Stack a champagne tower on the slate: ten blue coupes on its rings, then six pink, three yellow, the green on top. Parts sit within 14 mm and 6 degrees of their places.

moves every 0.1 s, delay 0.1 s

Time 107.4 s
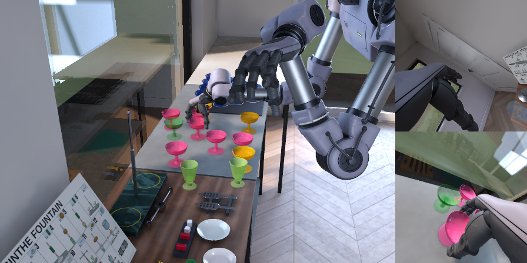C526 R501676628500600500432500573077t515501624i525593625m505594625r489540566l473538559e598627595 L528573424489581443570548554096t515512623i526395624m505394625r484394622l460398603e582618455

Rt500506500i500495500m500495500
Rt500501500i500499500m500495500
Ri500501500m500495500
Rt500504500i500498500m500499499
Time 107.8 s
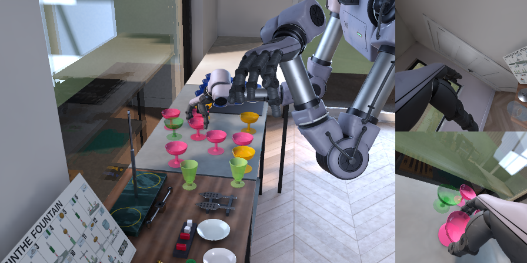C526 R501676628500600500432500573068t515506624i524589625m505588626r489540566l473538559e599627595 L528573424489581443570548554096t515512623i526395624m505394625r484394622l460398603e582618455

Rt500511500i500495500m500498499r500500498l500500499
Rt501517499i499492500m500495499r500500497l500500497
R500498500m500493499
R500489500t501515499i499491500m500491499r500500497
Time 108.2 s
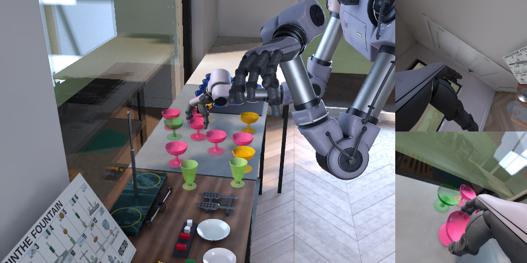C526 R501676628500600500432500573065t515508624i524588625m505588625r489540564l473538558e599627595 L528573424489581443570548554096t515512623i526395624m505394625r484394622l460398603e582618455

R500478500i499490500r500500497l500500498
R499468500l500500498
R499463500r500500497l500500498
R500460500l500501498
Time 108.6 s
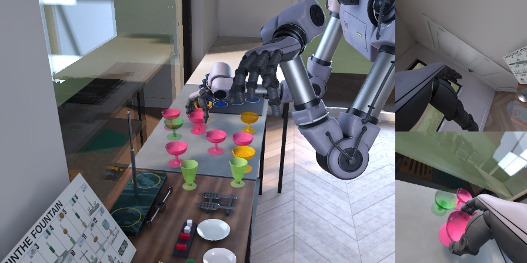C526 R501668628499600500432499573064t515509624i524588625m505588625r489540561l473538555e598627595 L528573424489581443570548554096t515512623i526395624m505394625r484394622l460398603e582618455

R500461500
R500475500i499491500r500501498l500501498
hold
hold
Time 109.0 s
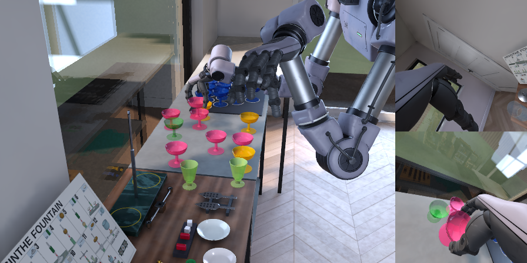C526 R501653628499600500432499573064t515509624i524588625m505588625r488541558l473539553e596627595 L528573424489581443570548554096t515512623i526395624m505394625r484394622l460398603e582618455

Rr500501498l500501499
hold
hold
R504499514
R510499530500501500500
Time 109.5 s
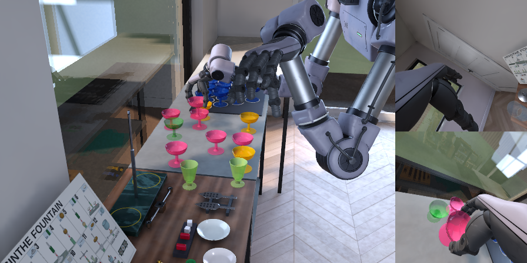C526 R501653628500600500432500573064t515509624i524587625m505588625r488542556l472540552e596627595 L528573424489581443570548554096t515512623i526395624m505394625r484394622l460398603e582618455

R515498545500502500500
R518499551500503500500
R519498555500503500500
R519498557500503500500
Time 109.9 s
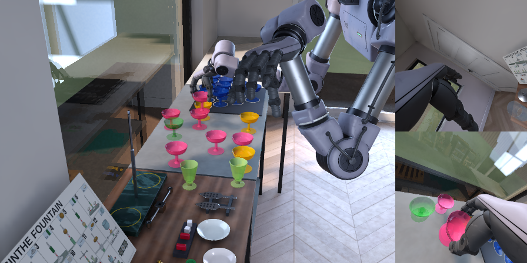C526 R506653643499600500433500575064t515509624i524587625m505588625r488542556l472540552e601626611 L528573424489581443570548554096t515512623i526395624m505394625r484394622l460398603e582618455

R519498557500503500500
R519498556500503500500
R519498557
R519498557500502500500
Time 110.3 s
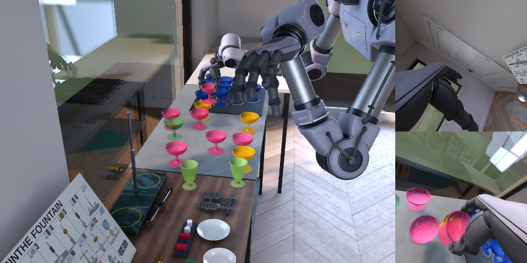C526 R514652667500600500437500577064t515509624i524587625m505588625r488542556l472540552e611619635 L528573424489581443570548554096t515512623i526395624m505394625r484394622l460398603e582618455

R519498556500503500500
R519498556500503500500
R519498557501503500500
R519498556501503500500
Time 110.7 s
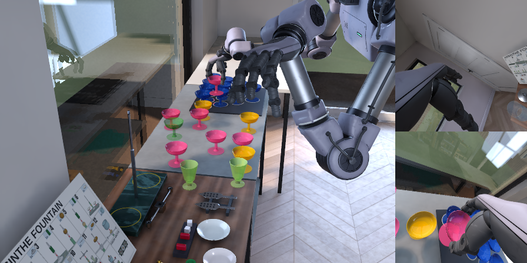C526 R522652690500600499439501579064t515509624i524587625m505588625r488542556l472540552e619604655 L528573424489581443570548554096t515512623i526395624m505394625r484394622l460398603e582618455

R519499556500503500500
R519498557
R519498556501502501500
R519498554501503500500
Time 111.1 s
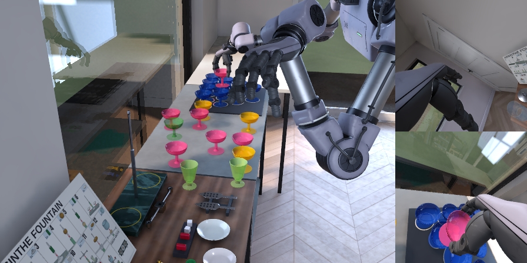C526 R530651713500600499442501581064t515509624i524587625m505588625r488542556l472540552e622591666 L528573424489581443570548554096t515512623i526395624m505394625r484394622l460398603e582618455

R518500550500503500500
R514501544500502500500
R511507533501501500500
R507513520t501511500i500494500m500494500r500501500
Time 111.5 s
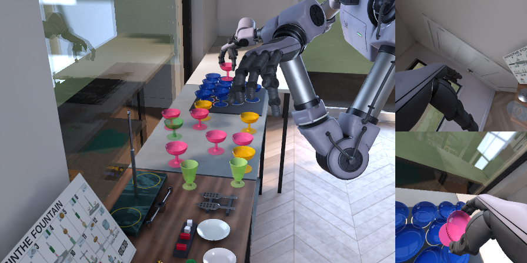C526 R538651735500600499445501583064t515509624i524587625m505588625r488542556l472540552e618586669 L528573424489581443570548554096t515512623i526395624m505394625r484394622l460398603e582618455

R503515510t500504500i500498500m500498500
R500513503t500499500i500501500m500501500r500499500
R499508500r500499500
Ri500501500m500501500
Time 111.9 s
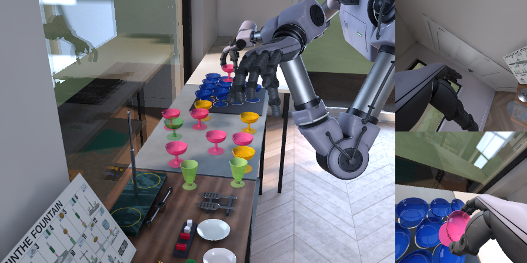C526 R539656740499600500445500584066t515507624i524588625m505589625r488543556l472540552e613590666 L528573424489581443570548554096t515512623i526395624m505394625r484394622l460398603e582618455

Rt500499500i500501500m500501500
R500499500t500497500i500503500m500503500
Rt500492500i501506500m500506500r500499503l500499502
Rt500491500i501507500m500507500r500499505l500499504
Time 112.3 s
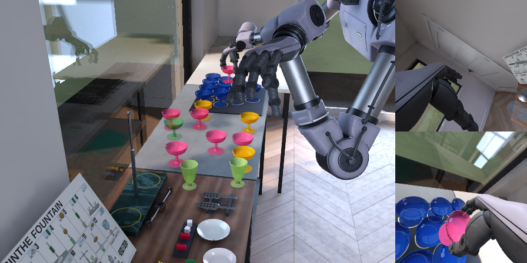C526 R539657740500600500445500584070t515506624i524590625m505590625r488542556l472540552e612591665 L528573424489581443570548554096t515512623i526395624m505394625r484394622l460398603e582618455

Rt500494500i500504500m500504500r500500507l501498505
Ri500501500m500501500r500499506l500499505
Rr500499505l500499504
hold
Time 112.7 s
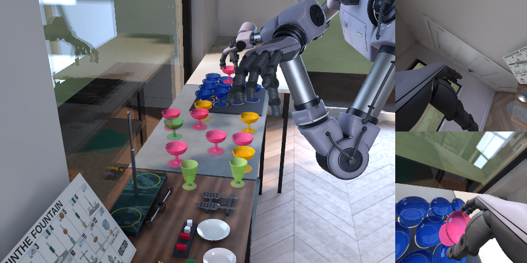C526 R540657740500600500445500584084t515497624i525597625m505596625r489541563l473538557e613591665 L528573424489581443570548554096t515512623i526395624m505394625r484394622l460398603e582618455

Rr500500502
hold
hold
R500493500
R500485499
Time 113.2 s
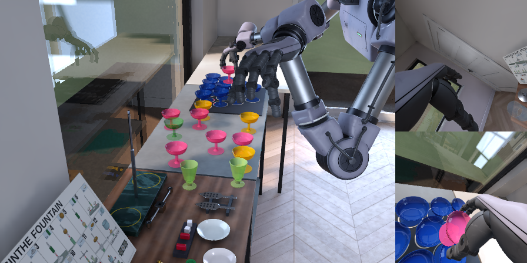C526 R539657740500600500445500584084t514497624i525596625m505596625r489540566l473537559e613591665 L528573424489581443570548554096t515512623i526395624m505394625r484394622l460398603e582618455

R499475499
R495473494
R484481480500499500500t501498500i500502500m500502500
R474493464499497500500
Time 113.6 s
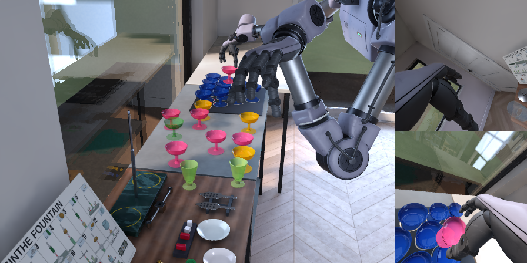C526 R538647738500600500445499584084t515497624i525596625m505596625r489540566l473537559e617585669 L528573424489581443570548554096t515512623i526395624m505394625r484394622l460398603e582618455

R467501454499496500500m500502500
R466503454500496500500
R465505454500496500500
R465508453500496500500
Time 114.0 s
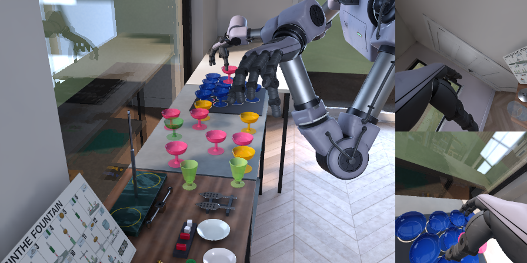C526 R525647720500600500441500581088t515495624i525598625m505598625r489540566l473537559e615591665 L528573424489581443570548554096t515512623i526395624m505394625r484394622l460398603e582618456

R465510453500496500500
R466512454500496500500
R466513454499496500500
R465513454499496500500
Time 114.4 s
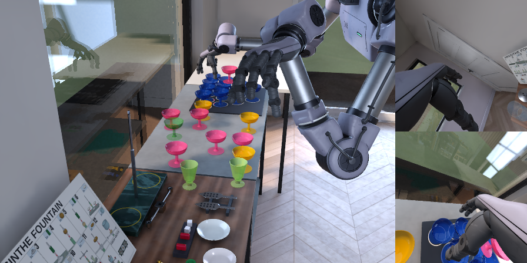C526 R510651701500600500436500577088t515495624i525598625m505598625r489540566l473537559e604604653 L528573424489581443570548554096t515512623i526395624m505394625r484394622l460398603e582618456

R466513455500496500500
R466513455500496500500
R466514454500496500500
R467513455500496500500
